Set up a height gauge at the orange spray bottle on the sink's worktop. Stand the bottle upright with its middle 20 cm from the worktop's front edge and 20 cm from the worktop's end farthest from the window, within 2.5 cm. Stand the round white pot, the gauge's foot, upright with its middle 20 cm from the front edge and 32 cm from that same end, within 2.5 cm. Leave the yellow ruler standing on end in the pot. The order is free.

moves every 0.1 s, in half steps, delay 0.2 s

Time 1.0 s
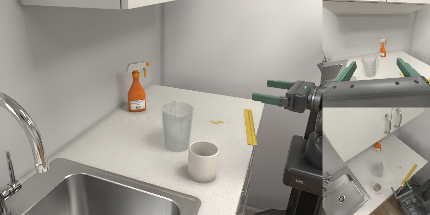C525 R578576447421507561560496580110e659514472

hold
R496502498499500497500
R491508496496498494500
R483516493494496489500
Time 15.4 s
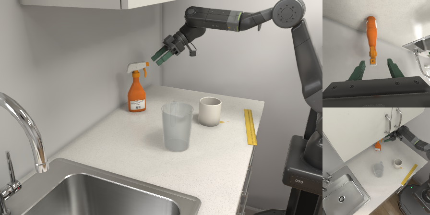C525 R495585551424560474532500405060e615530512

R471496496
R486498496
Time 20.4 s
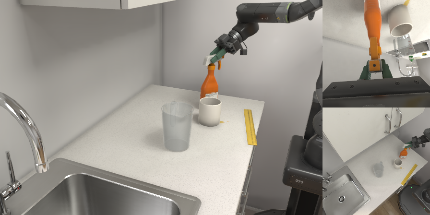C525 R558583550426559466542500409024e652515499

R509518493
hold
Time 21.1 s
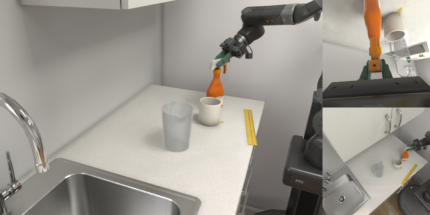C525 R562587547427559465543500410024e655515497

hold
R502496496
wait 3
R501506498
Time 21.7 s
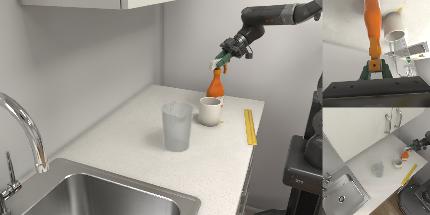C525 R562587547427559465543500410024e655515497

R501514498
R502516496
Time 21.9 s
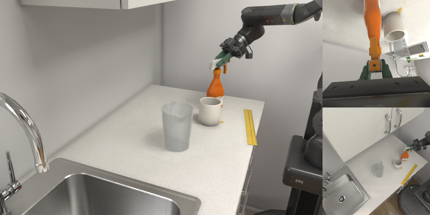C525 R562588547427559465543500410024e655515497

R502514496
R502506496501500498500
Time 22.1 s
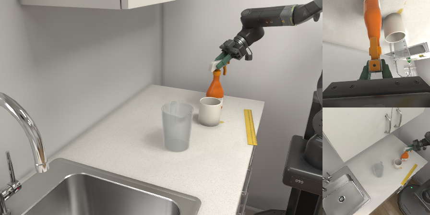C525 R562589547427559465543500410024e655515497

hold
hold
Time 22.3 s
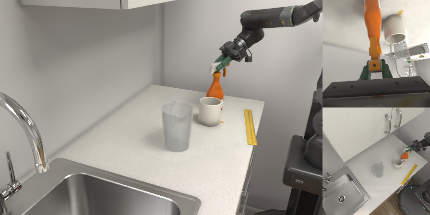C525 R562591547427559465543500410024e654515498

hold
R501500498500500500522
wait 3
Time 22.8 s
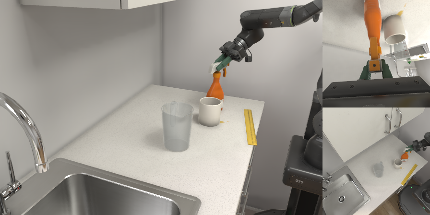C525 R562591547427559465543500410024e654515498

hold
hold
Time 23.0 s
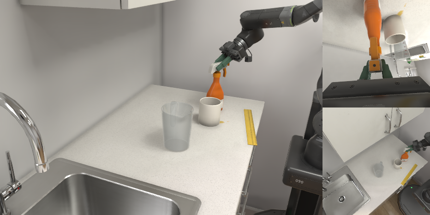C525 R562591547427559465543500410039e654515498

hold
R502498496
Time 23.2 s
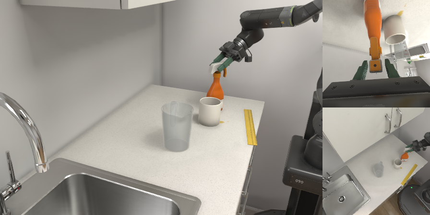C525 R562591547428559465543500410046e654515498

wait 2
R508488501
R519476506
R530464511
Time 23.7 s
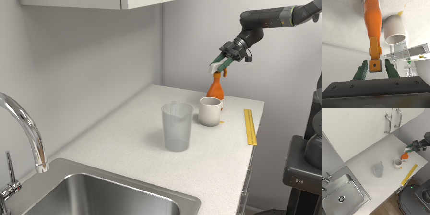C525 R562591547428559465543500410046e654515498

R537456510502498501500
R539460491503490499500
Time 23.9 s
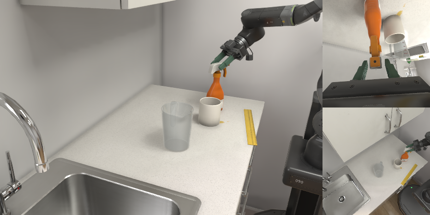C525 R564588548428559465543500410046e655515497

R538472468506482496503
R530498450509474493500
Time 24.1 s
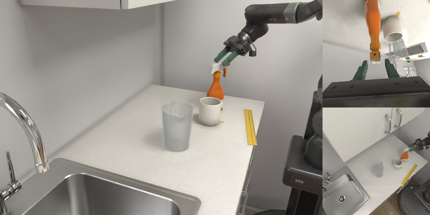C525 R569583549428560465545501411046e658514494

R529522438510470491500
R528538440510468491500
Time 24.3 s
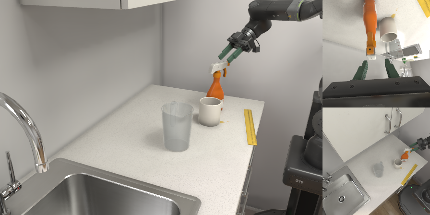C525 R573581545432562461552502414046e660514492

R530546445510468491500
R530554450510466491500
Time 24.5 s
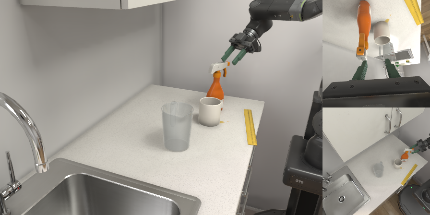C525 R575583540437565457559503419049e661514491

R533560453510466491503
R534568456510468491500
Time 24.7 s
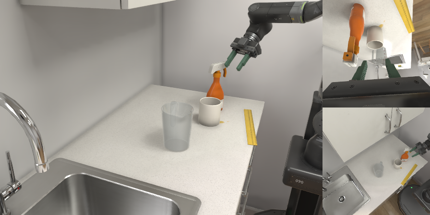C525 R579590533447569451571504430049e661514490

R535572459511468490500
R536574463513468490500
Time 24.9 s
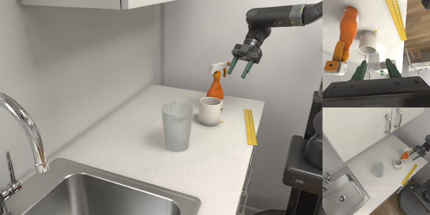C525 R582595529454572448577505437052e660514491

R537576466510468491503
R537574470510470491500
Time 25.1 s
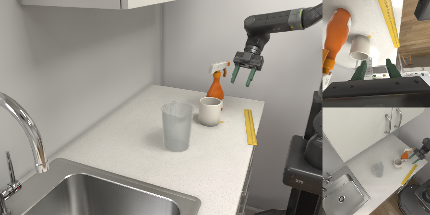C525 R586603525463576446585504447052e659514491

R533570475509472493500
R527556479507478494500
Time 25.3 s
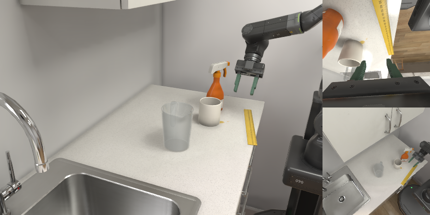C525 R590613520474580445592503461055e655514493

R521544483506484496500
R518534488506488496500
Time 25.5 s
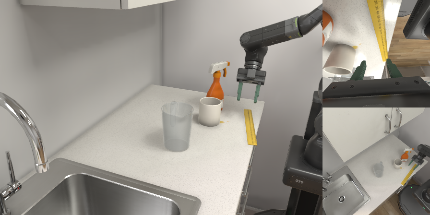C525 R593619519480581446595502468055e654514494

R516528489503490497500
R509516493503494499500
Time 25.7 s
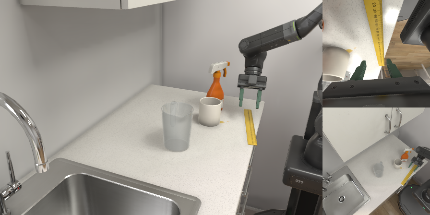C525 R595624517485583446597501474055e652515495

hold
hold
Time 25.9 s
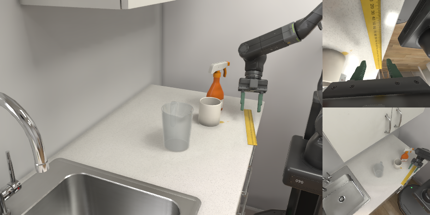C525 R597627516488584447598500478055e651515496

R501512498
R501524498500500500495
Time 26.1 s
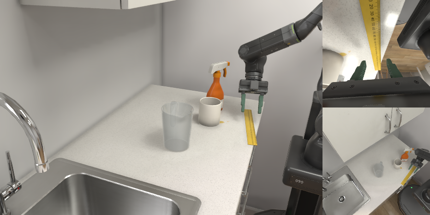C525 R597628516489584447598500479055e650515496

R501534498
R500538500500500500493
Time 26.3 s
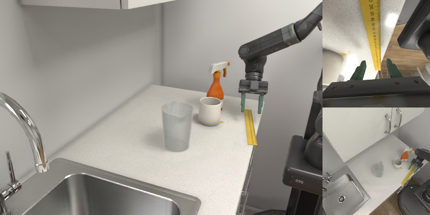C525 R597629516488584447598501479055e650515496

R501534498
R501526498
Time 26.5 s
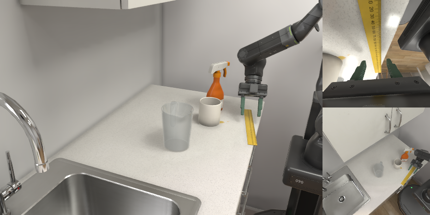C525 R597634516489584447598500479055e645516500

R503518499
R503512499
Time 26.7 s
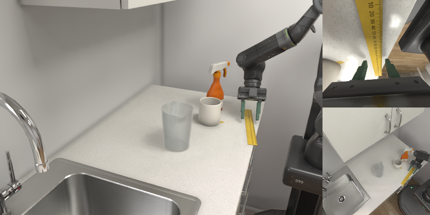C525 R597637516489584447598500479048e644517501

hold
R501504498501500498460
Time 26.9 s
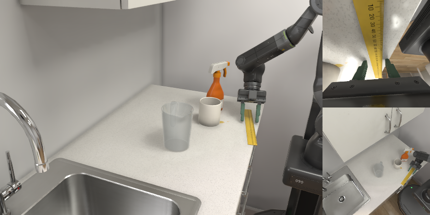C525 R597639516489584447598500479048e642517502

R501504498500500500460
R501504498500500500460
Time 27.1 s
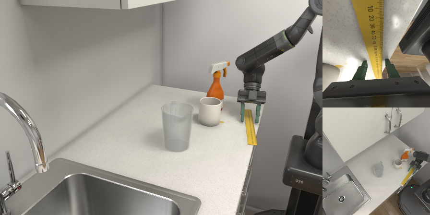C525 R597639516489584447598500479048e642517502

hold
hold
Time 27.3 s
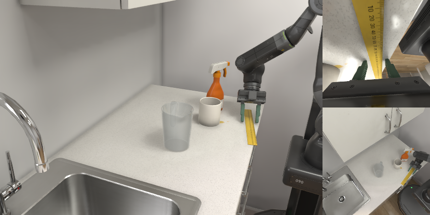C525 R597639516489584447598500479048e642517502

R500504496502500501467
R500504496
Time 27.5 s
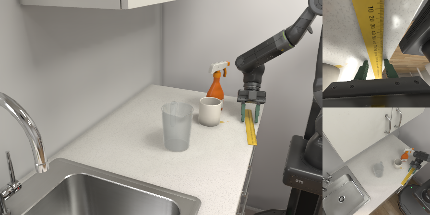C525 R597639516489584446598500480033e642517502

hold
hold
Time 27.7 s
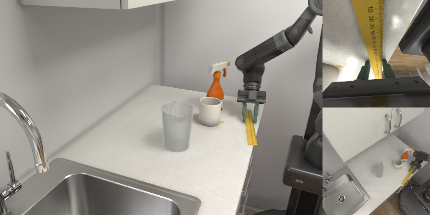C525 R597639516489584447598500480033e642517502

R500488496
R500470496
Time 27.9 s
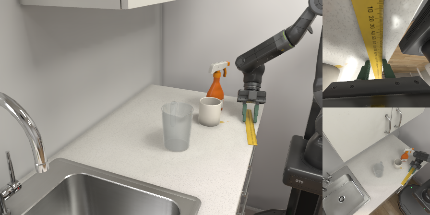C525 R597639516489584447598500480033e642517502

R500450496506498501500
R496438494510496502500
